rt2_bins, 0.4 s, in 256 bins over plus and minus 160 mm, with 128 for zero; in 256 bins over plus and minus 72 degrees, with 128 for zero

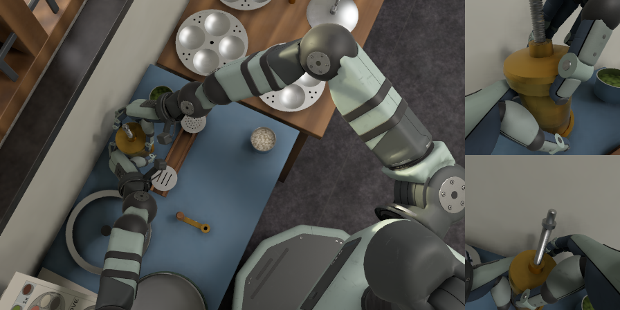R 608 -8 102, -3 57 -82, 100 4 0, 66, tips 12 -1 105, 20 77 106, 5 78 105, -9 34 54. L 607 -4 16, 12 -66 -74, -98 -18 1, 63, tips 12 -1 105, 20 -76 106, 6 -78 105, -9 -36 46. Base. Camera 252 125 1272, 13 -19 -97, -80 -61 1

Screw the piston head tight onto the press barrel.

0 126 128 129 128 126 81 40 126 110 128 128 138 128 128 137 129 128 128 129 128 128 128 128 128 128 102 128 128 128 128 128 128 128 128 128 128 128 128 128 128 128
